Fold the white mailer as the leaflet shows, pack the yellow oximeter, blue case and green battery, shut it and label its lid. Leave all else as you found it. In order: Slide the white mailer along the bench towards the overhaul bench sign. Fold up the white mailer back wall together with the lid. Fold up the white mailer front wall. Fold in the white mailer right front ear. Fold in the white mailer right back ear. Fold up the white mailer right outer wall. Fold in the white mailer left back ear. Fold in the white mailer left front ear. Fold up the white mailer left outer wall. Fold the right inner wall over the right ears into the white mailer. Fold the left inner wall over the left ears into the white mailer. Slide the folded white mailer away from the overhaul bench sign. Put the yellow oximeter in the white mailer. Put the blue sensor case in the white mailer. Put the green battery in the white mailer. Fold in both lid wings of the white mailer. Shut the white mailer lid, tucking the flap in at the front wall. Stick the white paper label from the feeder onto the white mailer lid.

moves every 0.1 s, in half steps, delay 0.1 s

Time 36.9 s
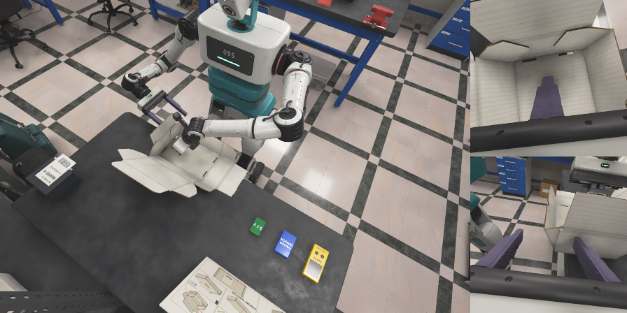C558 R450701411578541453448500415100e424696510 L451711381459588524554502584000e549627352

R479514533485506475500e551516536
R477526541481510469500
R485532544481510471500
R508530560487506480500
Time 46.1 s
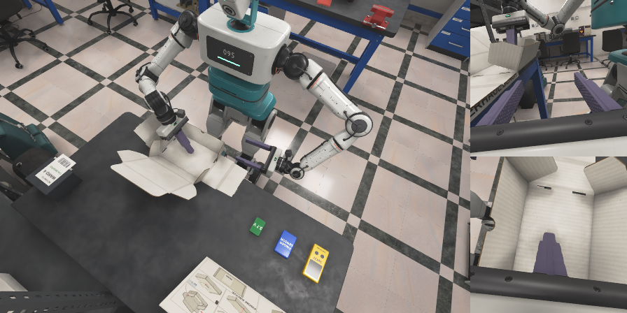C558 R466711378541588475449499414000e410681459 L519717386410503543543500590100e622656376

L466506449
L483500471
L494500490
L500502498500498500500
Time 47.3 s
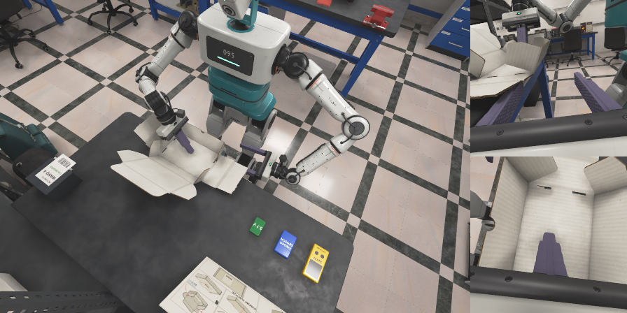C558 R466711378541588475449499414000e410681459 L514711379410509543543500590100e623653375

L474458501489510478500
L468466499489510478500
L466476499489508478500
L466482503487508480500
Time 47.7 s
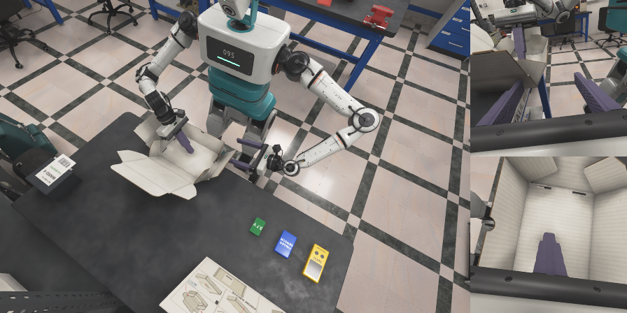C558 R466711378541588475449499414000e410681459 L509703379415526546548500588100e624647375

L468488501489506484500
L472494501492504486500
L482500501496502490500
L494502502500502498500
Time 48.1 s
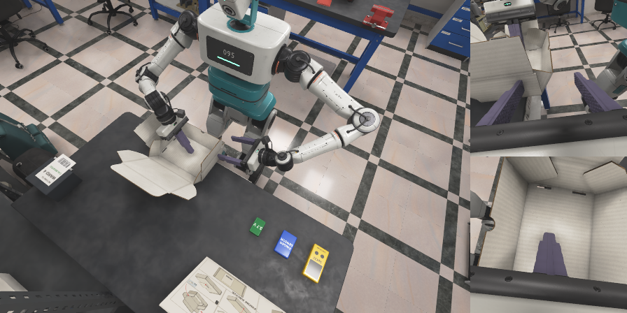C558 R466711378541588475449499414000e410681459 L503701380422541547551500586100e621644371

L518508501508498512500
L538514497513494522500
L546524497517492529500
L546532503517490531500
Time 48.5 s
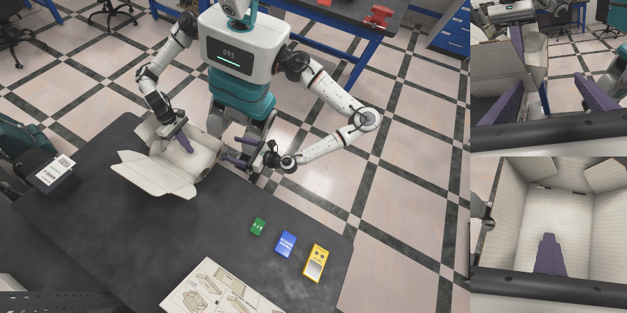C558 R466711378541588475449499414000e410681459 L509704380415525547548500588100e624646375

L551530532511492522500
L554518560504496510500
L532478551492502488500
L503438520483508465500
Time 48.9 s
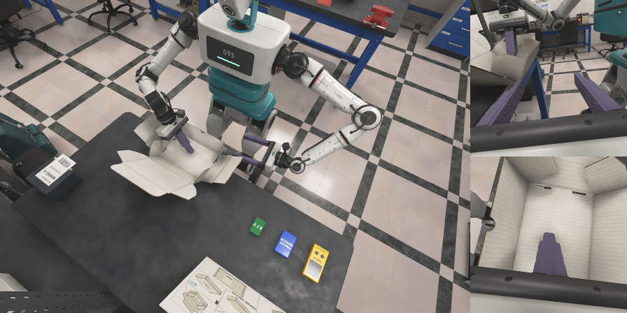C558 R466711378541588475449499414000e410681459 L519705390412518544545500589100e630643381

L486422498477508457500
L482424489477508459500
L479432481477508459516
L465446463477506457500
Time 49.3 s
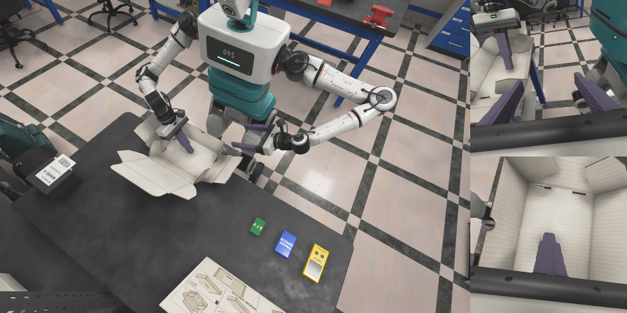C558 R466711378541588475449499414000e410681459 L516689389426552543551501586100e633634385

L450458444477502459500e435534416
L438476426477498463500e403528399
L431492418479498465500e383516398
L427500416481498467500
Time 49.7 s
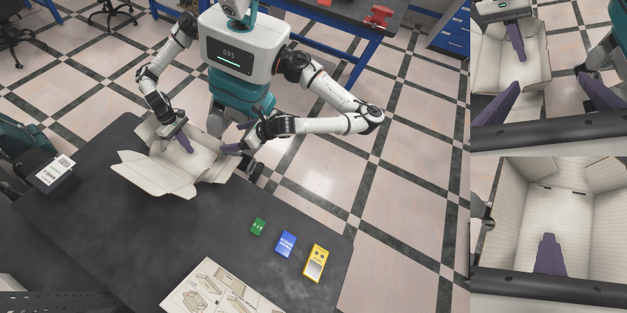C558 R466711378541588475449499414000e410681459 L506682377444575534552501585116e620639370

L429504418481498469500
L438520426481498473500
L452534440485498479500
L473528467492500490500
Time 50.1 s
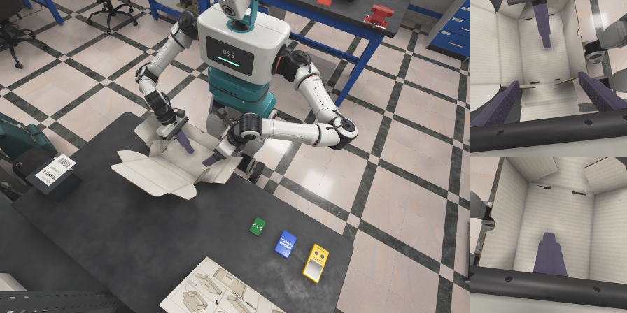C558 R466711378541588475449499414000e410681459 L490685359463591521552502586116e588639352

hold
hold
L500504498
hold
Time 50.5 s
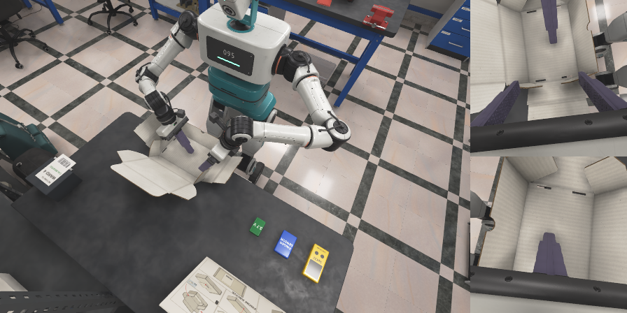C558 R466711378541588475449499414000e410681459 L489687358464591520552502585116e587639352

hold
L498504496
L498504494
hold
hold
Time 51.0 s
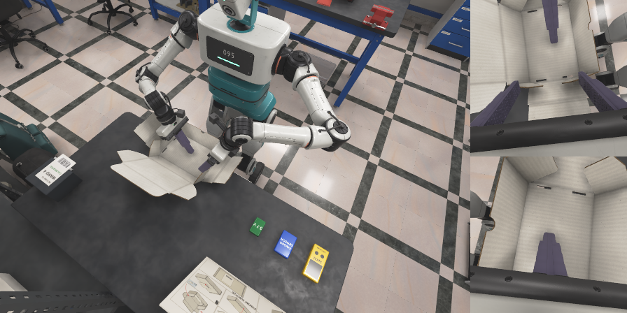C558 R466711378541588475449499414000e410681459 L489687357464591520552502585116e587639352

L500506498
L500528498500498500500
L500550498500498500483
L500540500498498500500
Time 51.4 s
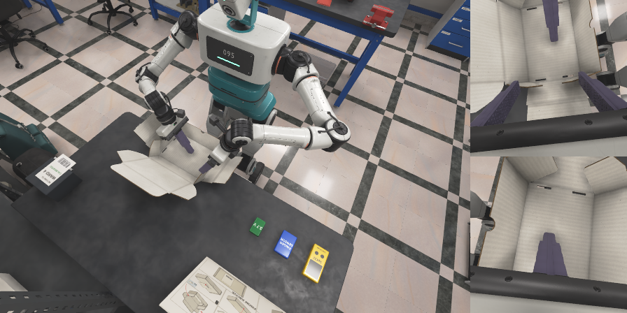C558 R466711378541588475449499414000e410681459 L489693357464591519551502586116e588641352

L500520502496498502463
L500522508498500500500
L500522506498502500467
L500522506
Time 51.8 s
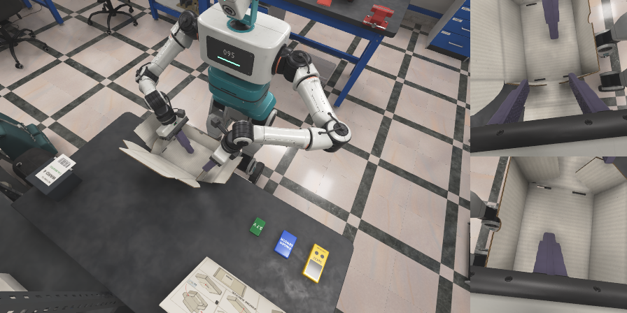C558 R466711378541588475449499414000e410681459 L489695358462591516551506586057e589642353

L498520506500500500480
L498526508502500498500
R498522500 L500522504502500496500
R498504500 L500522504
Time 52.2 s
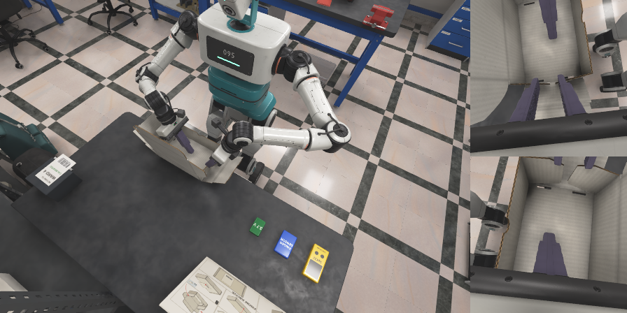C558 R466711378541588475449499414000e410681459 L489697359461591516551506586036e589643353

R494478504
R479436519
R465402535498502496500e472468509
R455394545500504492500e465464519
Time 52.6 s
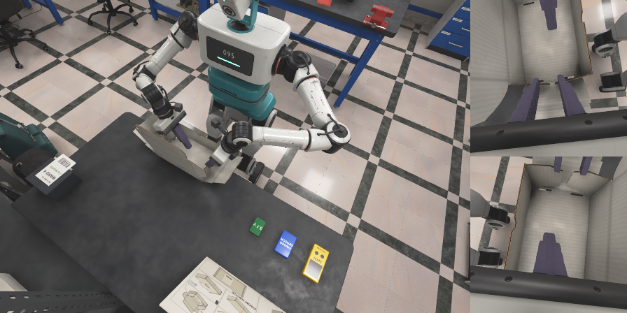C558 R462699383541588475448500415000e407677459 L489697359462591516551506586036e589643353

R448402548504506488530e451446532
R442426552513518474500e450456560
R434452556521532461500 L502520504502502496500
R432476554525538455500
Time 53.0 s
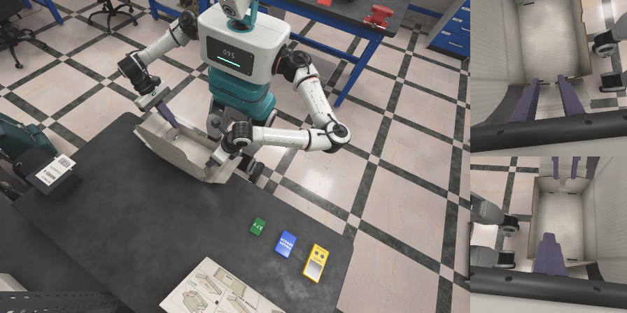C558 R451683393550583475440512421000e399669466 L489697359462591517551506586036e589643353

R436488548526538453500
R439492544528538453500 L502520502
R439492544528540453500
R437492544528540453500
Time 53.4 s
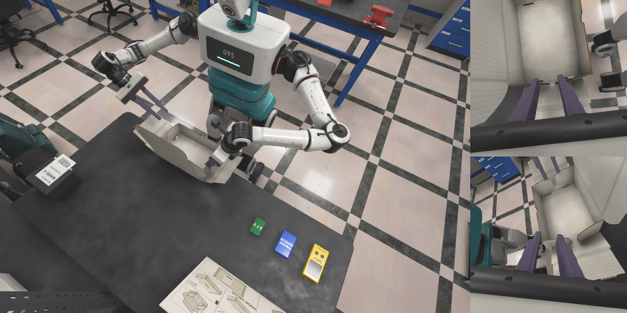C558 R435679405571564470431554451030e395668492 L489697359462591517551505586036e589643353

R435494544527538455500
R435494540527538455500
R437498540525538455500e512486570
R441518536525538455500e518492567
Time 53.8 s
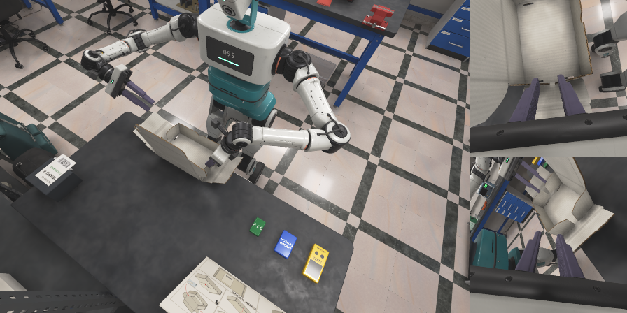C558 R421677414580543458446583484030e397665510 L489697359462591517551506586036e589643353

R449540532525536457500e522500559
R465568525521530465500
R481590515515522474500
R500598504511516480500
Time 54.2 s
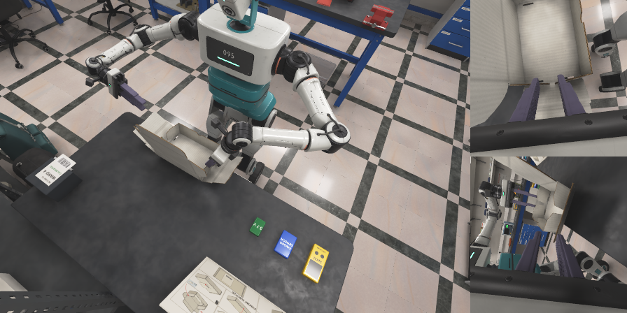C558 R413691420578529445470595508030e402668519 L489697359462591517551506586036e589643353

R512590496509512484500
R510556494506508492500
hold
hold
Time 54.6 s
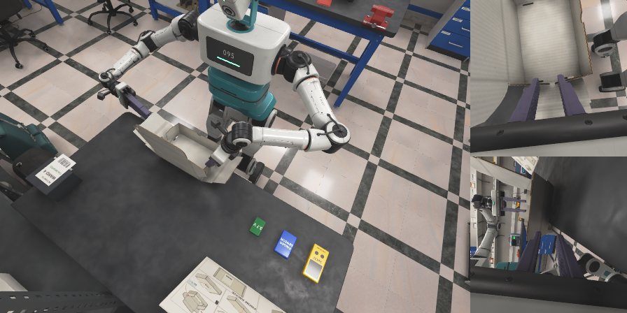C558 R415703420577525441479597513030e406673520 L489697359462591517551505586036e589643353

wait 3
R500500498
hold
hold
R514504488
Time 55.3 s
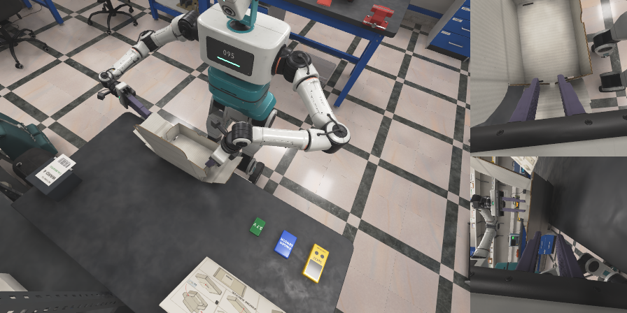C558 R415703420577526441478597514030e406673520 L489697359462591517551506586036e589643353

R531508479
R537512475
R537506475500500500525
R545482467498500498500
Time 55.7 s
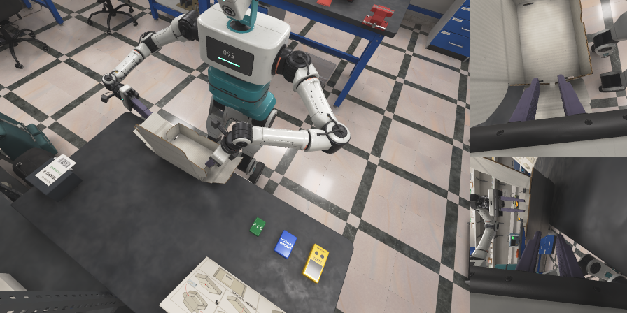C558 R421705416577526441478597514030e407675519 L489697359462591517551506586036e589643353

R553458458
R560448454
R560450454
R560462454508500510500
